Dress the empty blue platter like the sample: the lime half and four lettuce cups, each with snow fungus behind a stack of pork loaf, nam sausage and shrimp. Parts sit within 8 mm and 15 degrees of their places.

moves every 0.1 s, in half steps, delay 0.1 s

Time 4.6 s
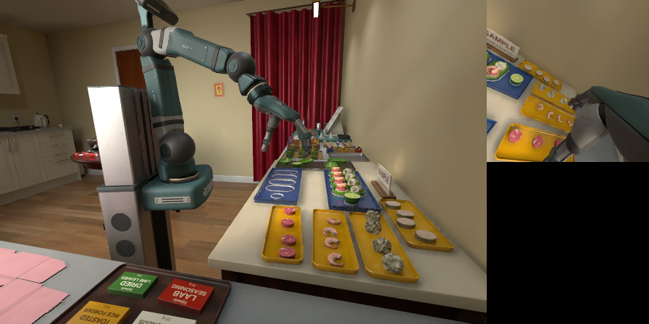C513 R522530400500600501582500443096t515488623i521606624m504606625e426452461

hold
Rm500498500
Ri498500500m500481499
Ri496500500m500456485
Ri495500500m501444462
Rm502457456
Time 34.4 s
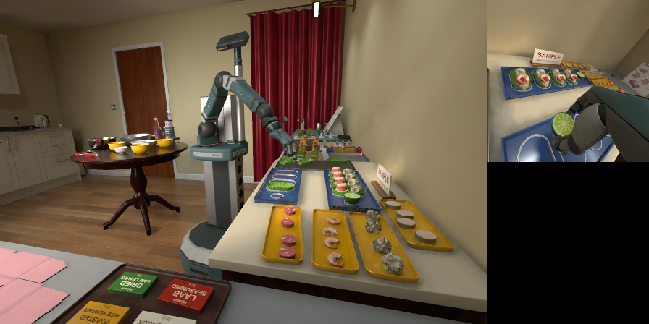C513 R545560499524597509531501405026t515518625i515574625m506544569e473470584

R454496395500516500500
R454500395500516500500
R454504395498514500500
R454508395498514500500
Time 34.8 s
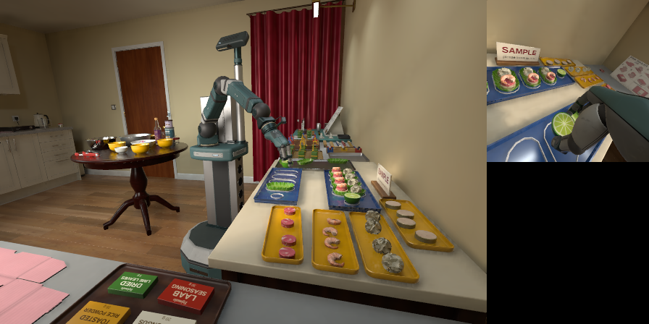C513 R536559475525597506519501402026t515518625i515574625m506544569e472481570

R455510399498512500500
R458516403498512498500
R460520409498512498500
R466530422498510500500
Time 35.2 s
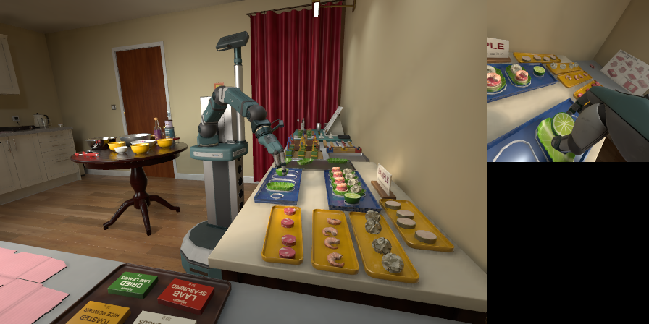C513 R528562455526597503510501401026t515518625i515574625m506544569e471496558

R473536437498506500500
R480540457498504500500
R488538471
R494532487500502500500
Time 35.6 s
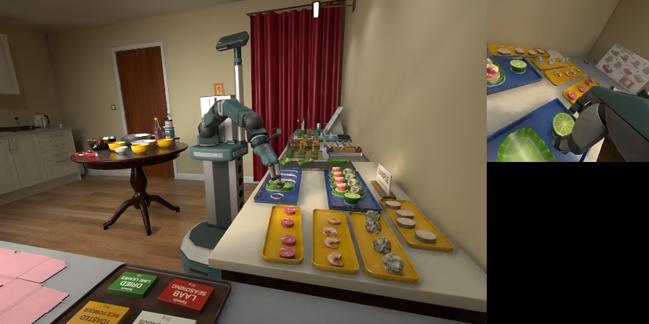C513 R523568444525597502506501400026t515518625i515574625m506544569e471508553

R497524494
R498512498
hold
hold
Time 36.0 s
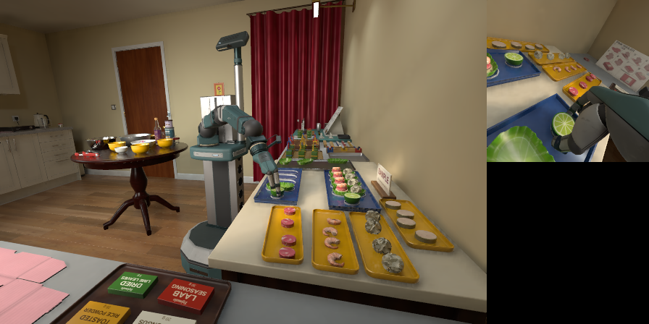C513 R522574442525597502505501400025t515518625i515574625m506544569e471513551

Rt500503500i501497500
Rt500501500i500499500
Rt500499500i500501500
R500498500t500497500i500503500
Rt500495500i500505500
Rt500493500i500507500m500500503
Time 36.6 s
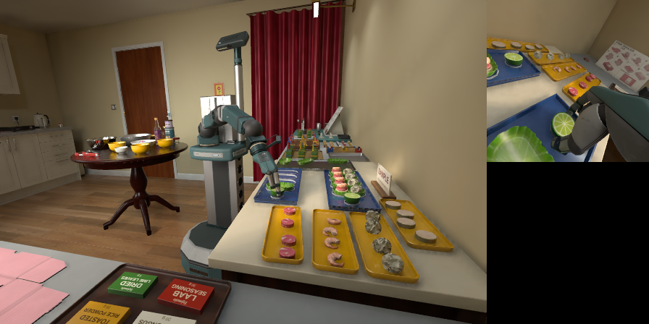C513 R522573442525597502505501400029t515516625i515576625m506544569e471513551

Rt500496500i500505500m500500504
Rm500500504
Rm500500503
hold
hold
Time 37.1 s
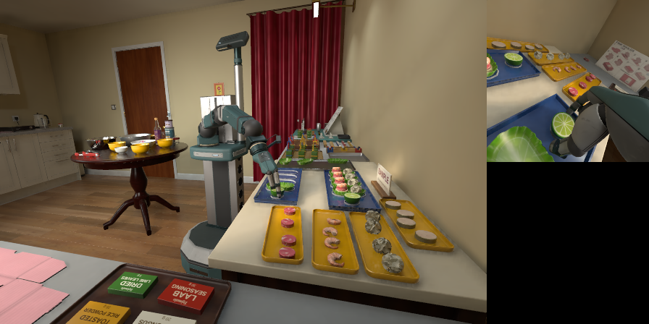C513 R522573442525597502505501400036t515511625i515582625m506543573e471513551

R500498500
R500496500
R500488500
R498480500
R498476500
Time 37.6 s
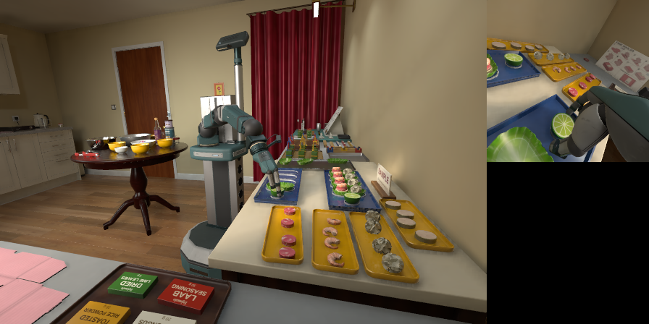C513 R522572442525597502505501400036t515511625i515582625m506543574e471512551

R500478500
R500486500
R500494502
hold
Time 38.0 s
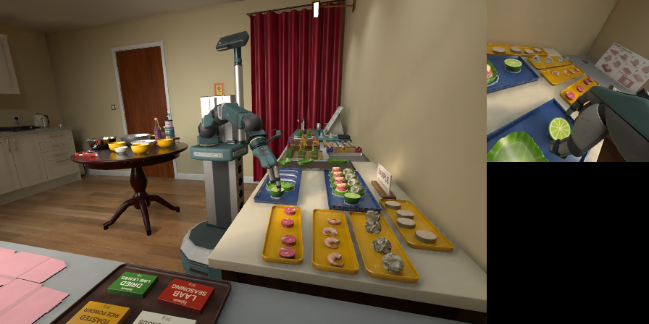C513 R522568442525597502505501400036t515511625i515582625m506543574e471511551

hold
R508484515500498500500t500494500i500506500
R517468536500496500500t500492500i500508500
R530462564498492500500
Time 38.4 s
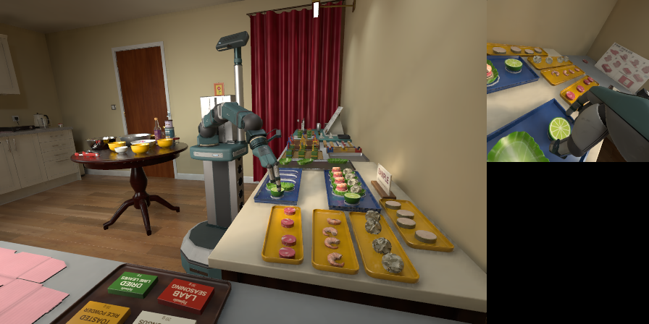C513 R523567443525597502506501400038t515511625i515583625m506543574e471509552

R541472585500490500500
R547480598500488500500
R551484602500486502500
R552490606500484502500
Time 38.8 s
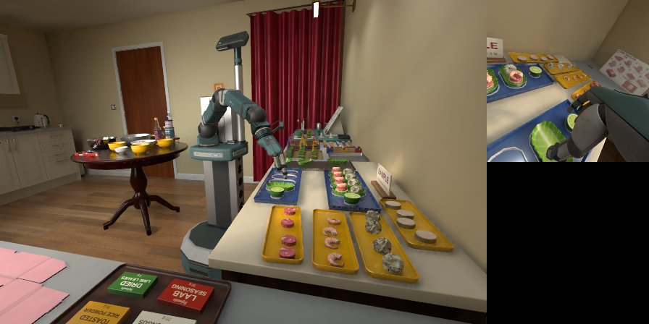C513 R530561458526597503512500401048t515504625i515589625m506543574e472490562

R552492606502484502500
R554494607502484502500
R554496605502484502500
R554498607500482502500
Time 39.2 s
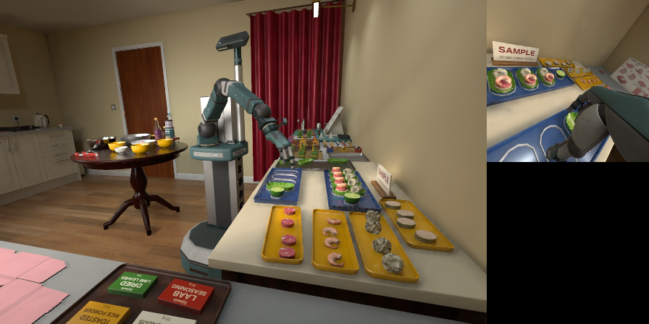C513 R540559480524597506523500403048t515503625i515589625m506543574e473478574

R554498605500482500500
R554500607500482500500
R554504607502482502500
R554508607500480502500
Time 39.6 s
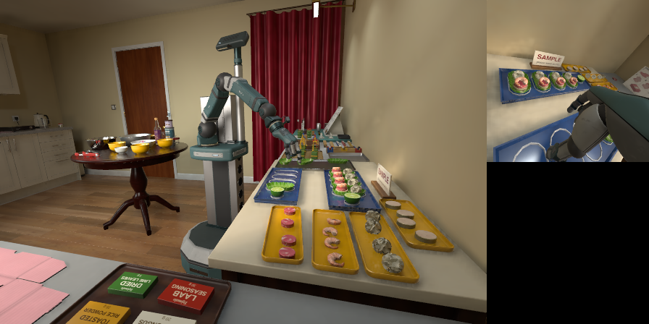C513 R550559501523597508535500406048t515503625i515589625m506543574e475470584

R554510607500480500500
R554510607500480500500
R554510607500480500500
R554514607500478502500
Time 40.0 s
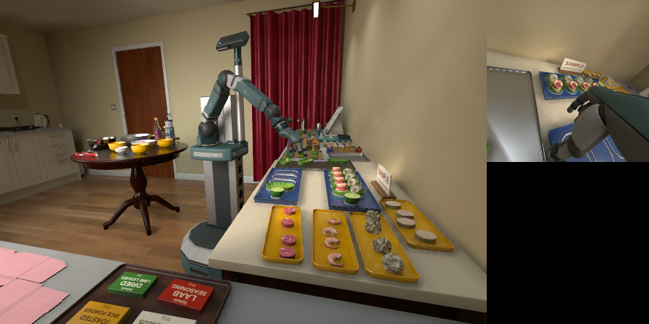C513 R560561523521597511548500412048t515503625i515589625m506543574e477466593

R554516607500478502500
R551518602500480500500
R548520594500482500500
R540526577500484500500
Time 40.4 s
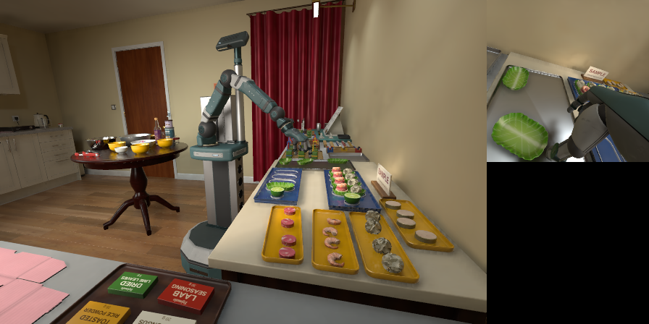C513 R570564544519597514561500421048t515503625i515589625m506543574e480465599

R528528556500488500500
R515520530
R506508513
hold
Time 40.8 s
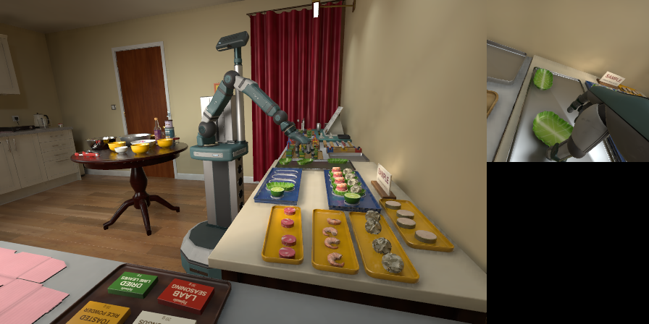C513 R576569555517597515568500426048t515503625i515589625m506543574e484466602

hold
R500514502t500499500
R498528500t500504500i500495500
R498532500500500502500t500502500i500499500
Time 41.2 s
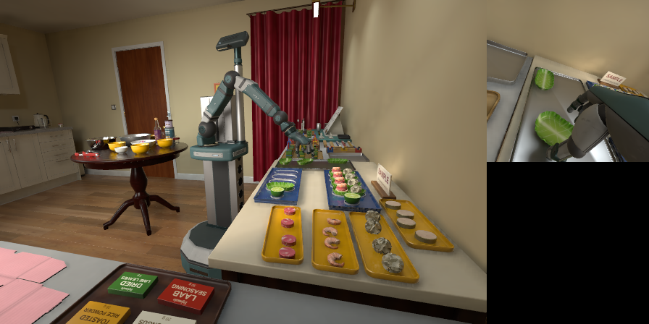C513 R576570556518597516568500426048t515503625i515589625m506543574e484467602

R500524500t501506500i501493500m500500499
R500514500t500499500i500502500m500500501
Rt500499500
Rm500500501
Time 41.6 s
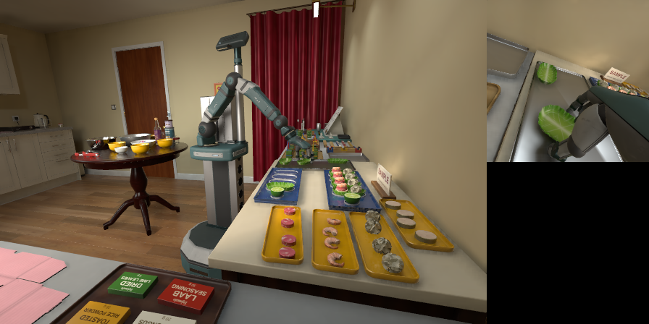C513 R576576556517597516568501426042t515507625i515585626m506543574e486469600

hold
Rt500503500i500496500
hold
Ri500496500
Rt500503500i500495500
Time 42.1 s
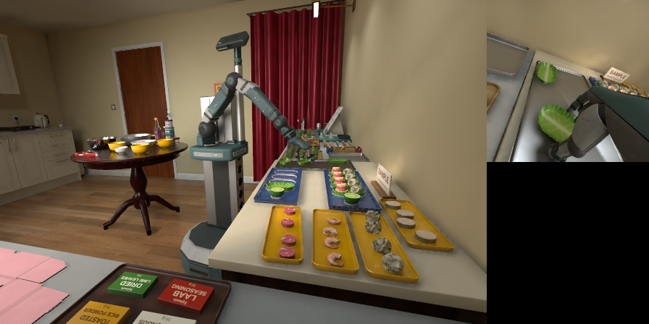C513 R576576556517597516568501426043t515507625i515586626m506543575e486469600

Rt500503500
Ri500495500
Rt500503500i500495500
Rt500503500i500495500
Rt500501500i500498500
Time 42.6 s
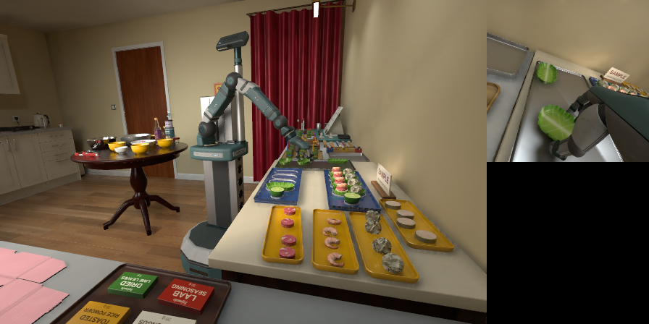C513 R576576556517597516568500426036t515510625i515579626m506543575e486469600

Rt500502500i500498500m500500498
Rt500504500i500497500m500500497
Rm500500497
Rm500500497
Ri501496500
Rm500500498
R500496500
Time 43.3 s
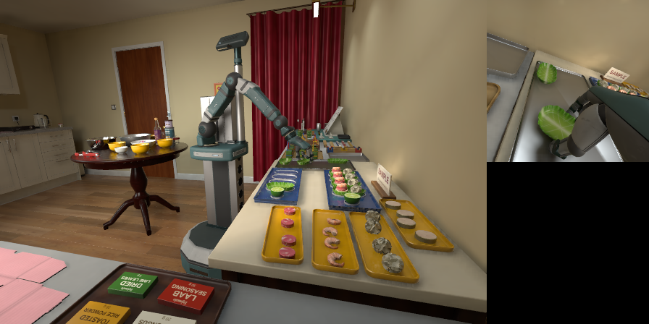C513 R576576556517597516568500426035t515511625i515578626m506544570e486469600

R500484500
R500472500
R500476500
hold
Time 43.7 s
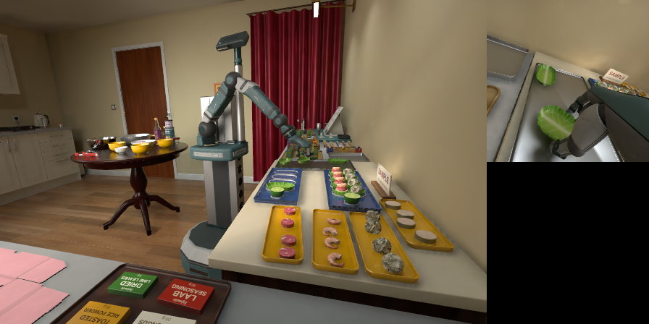C513 R576573556517597516568500426035t515511625i515578626m506544569e485468601

hold
hold
R492488489502506498500
R482476474503512495500
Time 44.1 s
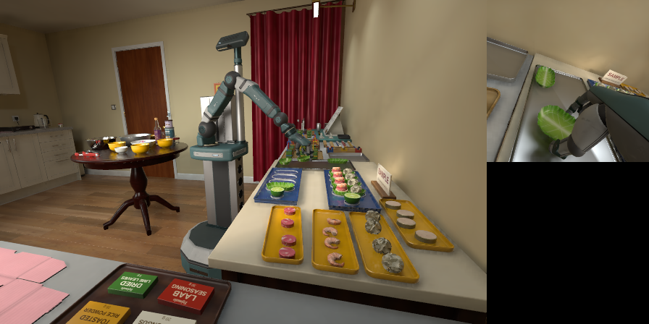C513 R576571556517597516568501426035t515511625i515578626m506544569e485467601

R471470454505522493500
R463472439507528491500
R457472425508532487500
R452472422508534487500
